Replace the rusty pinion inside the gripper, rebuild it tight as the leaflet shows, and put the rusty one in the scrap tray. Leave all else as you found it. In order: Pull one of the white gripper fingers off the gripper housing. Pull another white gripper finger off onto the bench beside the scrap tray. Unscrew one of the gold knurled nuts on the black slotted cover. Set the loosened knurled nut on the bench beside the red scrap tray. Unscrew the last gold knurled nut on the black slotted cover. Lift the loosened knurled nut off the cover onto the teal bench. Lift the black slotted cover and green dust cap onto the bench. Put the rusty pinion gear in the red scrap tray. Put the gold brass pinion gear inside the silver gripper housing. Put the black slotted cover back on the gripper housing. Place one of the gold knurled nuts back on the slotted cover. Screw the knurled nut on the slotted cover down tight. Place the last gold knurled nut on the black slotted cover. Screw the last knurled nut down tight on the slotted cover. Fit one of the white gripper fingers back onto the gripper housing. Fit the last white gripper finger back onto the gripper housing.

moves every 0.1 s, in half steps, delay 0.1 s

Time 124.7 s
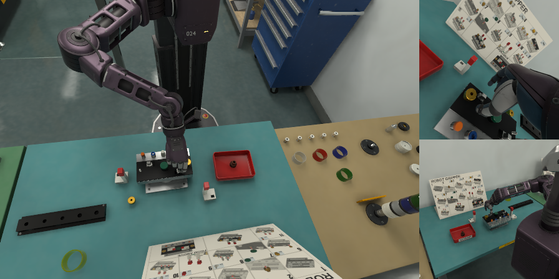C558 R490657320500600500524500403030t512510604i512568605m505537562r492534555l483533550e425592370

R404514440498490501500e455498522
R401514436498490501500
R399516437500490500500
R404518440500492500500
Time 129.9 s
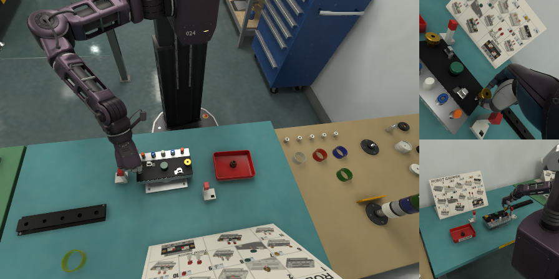C558 R459659318501600500541500409011t513522604i513553605m505538553r492535547l482535543e405592384

R501510502
R501512502
R501510504501518502500
R501504504501548502500
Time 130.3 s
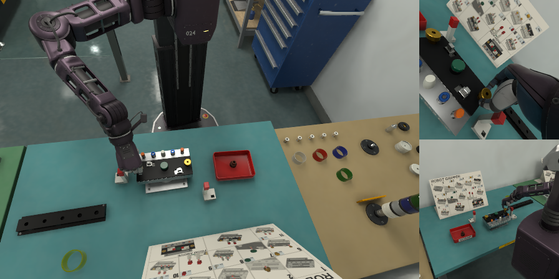C558 R459662318500600500538500408011t512522604i513553605m505538553r492535547l482535543e406593383

R501500502500574500500
R501500502498586501500e529502473
R501498502498568501500
R501498502498536501500
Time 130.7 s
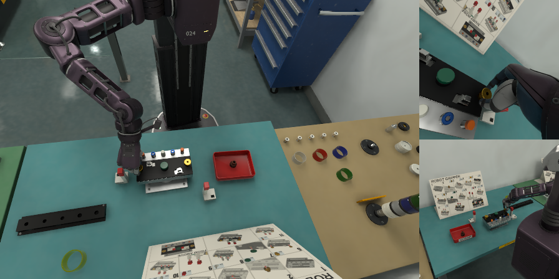C558 R459662318500600500489500401011t512522604i513554605m505538553r492535547l482535543e411594379

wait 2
Ri502487496r500501500
Rt501507498i501493498
Rt500499500i500501500r500499500
Rt500498500i500502500r500499500
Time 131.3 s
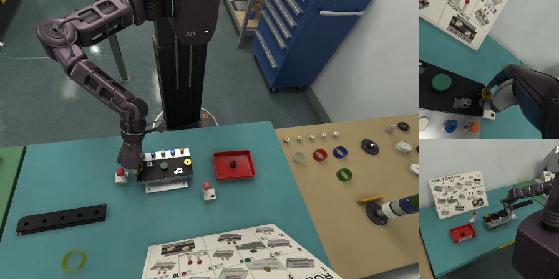C558 R459662318500600500484500401014t512520604i513555605m505538553r492535547l482535543e411594379

R501498502t500497500i500503500
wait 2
Rt501501500i500502500m500499504r500500502l500499503
Rm500498506r500499505l500499502
R491498505m500498506r500499504l500499505
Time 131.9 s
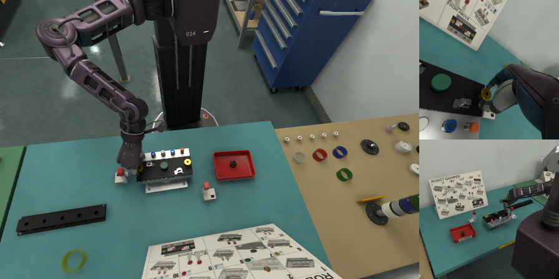C558 R459662318500600500484500401016t512519604i513558605m505537556r492534549l482534544e411594379

R475498508l500499503
R474498498500494500500m500500502r500500502
R485498480500484500500m500500502l500500501
R517498475500478500500r500500502l501500501
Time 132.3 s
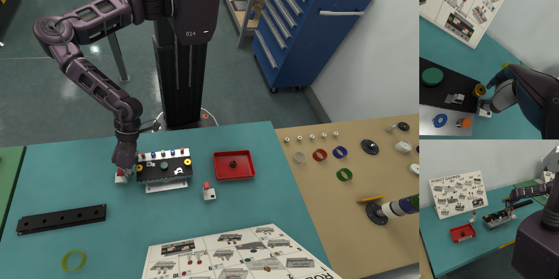C558 R455661317500600500488500401015t512520604i513559605m505536560r492534552l482533547e408594381

R558498485500474500500m500500502r500500502l501500501
R564498514500474500500m500501501l500500501
R543498547500474500500t509504501m500501501r500500502l500500502
R492500545500476500500t509508500m500501501
